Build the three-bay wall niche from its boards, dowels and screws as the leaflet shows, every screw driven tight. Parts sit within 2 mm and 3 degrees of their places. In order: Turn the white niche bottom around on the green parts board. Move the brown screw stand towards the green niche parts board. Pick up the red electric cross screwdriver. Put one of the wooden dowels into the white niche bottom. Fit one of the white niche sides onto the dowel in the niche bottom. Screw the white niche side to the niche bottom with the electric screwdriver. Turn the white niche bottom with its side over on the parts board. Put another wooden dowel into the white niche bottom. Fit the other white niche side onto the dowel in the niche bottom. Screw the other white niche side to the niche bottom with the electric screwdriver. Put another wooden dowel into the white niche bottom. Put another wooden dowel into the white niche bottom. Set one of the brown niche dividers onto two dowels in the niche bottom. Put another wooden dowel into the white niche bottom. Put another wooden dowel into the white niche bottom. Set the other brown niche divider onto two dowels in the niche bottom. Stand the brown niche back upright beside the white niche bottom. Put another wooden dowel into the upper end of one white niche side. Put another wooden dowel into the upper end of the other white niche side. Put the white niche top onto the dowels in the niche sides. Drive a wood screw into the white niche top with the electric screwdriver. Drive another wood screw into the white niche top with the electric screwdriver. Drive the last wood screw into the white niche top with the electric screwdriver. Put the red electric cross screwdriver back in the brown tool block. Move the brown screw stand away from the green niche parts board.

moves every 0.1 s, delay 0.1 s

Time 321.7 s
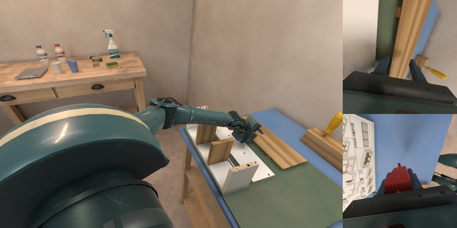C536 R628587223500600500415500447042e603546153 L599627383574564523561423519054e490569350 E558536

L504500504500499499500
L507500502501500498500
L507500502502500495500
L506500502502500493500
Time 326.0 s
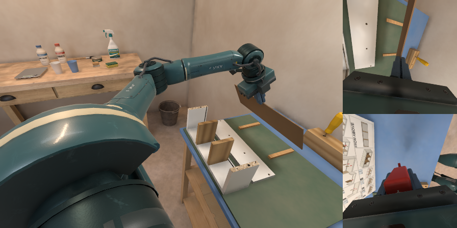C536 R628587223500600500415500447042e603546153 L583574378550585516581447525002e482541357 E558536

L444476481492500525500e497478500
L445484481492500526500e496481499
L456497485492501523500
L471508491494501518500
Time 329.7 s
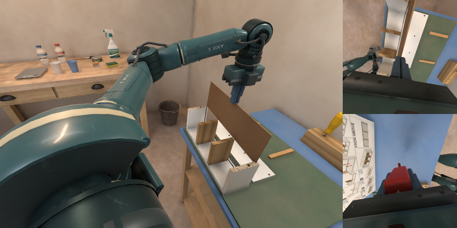C536 R628587223500600500415500447042e603546153 L553569367501600506596498528002e480533357 E558536

L502500499499501500500
L501501499499500500500
L499501499
hold
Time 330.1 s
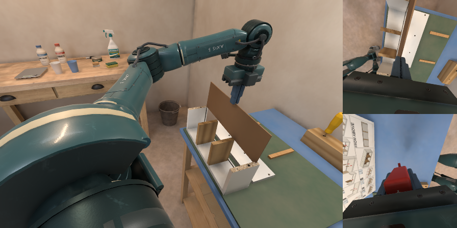C536 R628587223500600500415500447042e603546153 L553570367501600505596498528002e480533357 E558536

L501500500499501499500
L500500500
L499500499499499500500
L500500499499500500500
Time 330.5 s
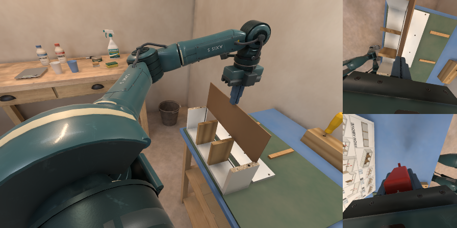C536 R628587223500600500415500447042e603546153 L553570367501600504596498528002e480534357 E558536

L501501499
hold
L499501499499499499500
L500500499499500499500
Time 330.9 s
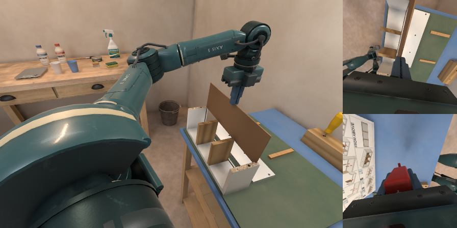C536 R628587223500600500415500447042e603546153 L553570367501600504596498528002e480534357 E558536

L501500500
L501501501
L499502502499500500500
hold
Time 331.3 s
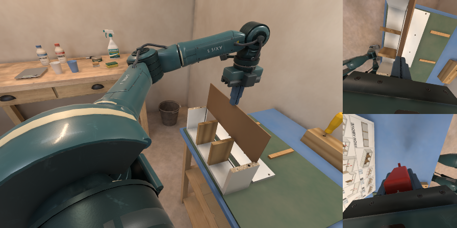C536 R628587223500600500415500447042e603546153 L553571367501600503596498528002e480534357 E558536

hold
hold
L499503500
L499506501499500499500
L499509501
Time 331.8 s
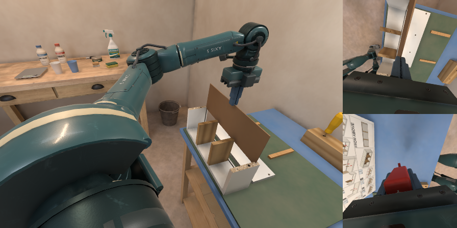C536 R628587223500600500415500447042e603546153 L553571367501600503596498528002e479534357 E558536

L499509501
L500513500
L500516500
L500518500
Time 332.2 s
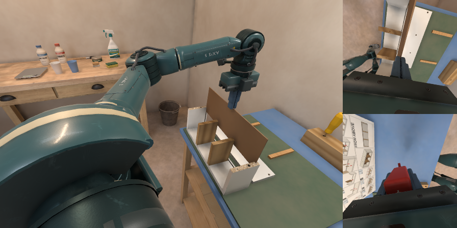C536 R628587223500600500415500447042e603546153 L553577368502600502596497528002e478537357 E558536

L500518500
L499518500
L499518500
L500518500
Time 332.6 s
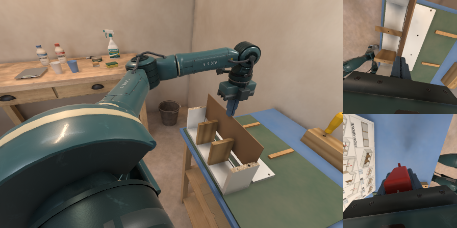C536 R628587223500600500415500447042e603546153 L553585368502600502596497528002e477540357 E558536

L500519500
L500519500
L500518500
L500515500
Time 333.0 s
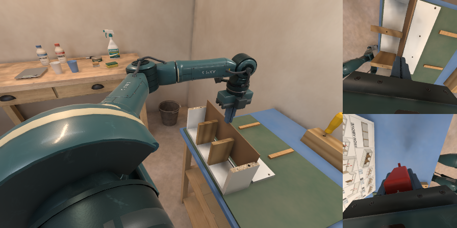C536 R628587223500600500415500447042e603546153 L553593368502600502596497528002e477543357 E558536

L500513500
L500510500
L499507500
L499505500
